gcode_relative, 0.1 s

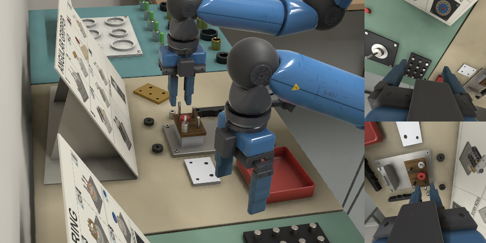R 540 -194 98, 0 0 -100, 100 1 0, 24. L 534 217 163, 0 0 -100, 24 -97 0, 94. Base. Camera 819 961 770, -20 -83 -52, -98 22 4

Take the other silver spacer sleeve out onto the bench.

T1 G91 G1 X0.9 Y14.9 Z-4.4
